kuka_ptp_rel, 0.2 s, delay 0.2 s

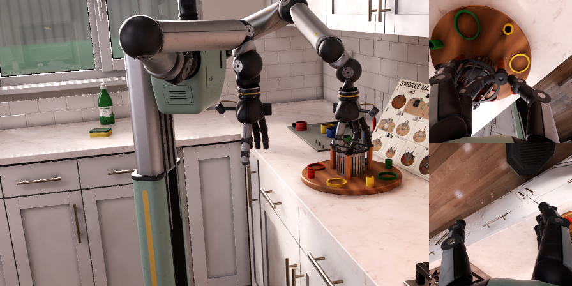R joints 156 74 -146 140 -84 17 59, 338 -359 192, 0 0 -100, 0 100 0, 126, tips 0 -75 145, 23 74 147, 0 74 147, -23 74 147. L joints 116 -13 -133 72 -49 38 -123, 576 -73 131, 0 1 -100, -52 -85 -1, 21, tips 0 21 145, 23 -78 145, 0 -18 146, -23 -77 145. Torso joints 825. Base. Camera 661 -1651 573, -30 92 -26, 95 30 -7

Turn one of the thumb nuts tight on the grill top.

R: PTP_REL {A1 -0.09, A2 -0.18, A3 0.05, A4 0.00, A5 0.13, A6 0.04, A7 0.12}
L: PTP_REL {A1 0.80, A2 -0.62, A3 -1.57, A4 0.51, A5 2.60, A6 0.72, A7 -6.44}
L: GRIP(6.2)
L: SET_thumb({thumb_x 0.0, thumb_y 1.9, thumb_z 0.1})
L: SET_index({index_x 0.0, index_y -1.1, index_z -1.1})
L: SET_middle({middle_x 0.0, middle_y -2.0, middle_z 1.0})
L: SET_ring({ring_x 0.0, ring_y -1.2, ring_z 0.4})
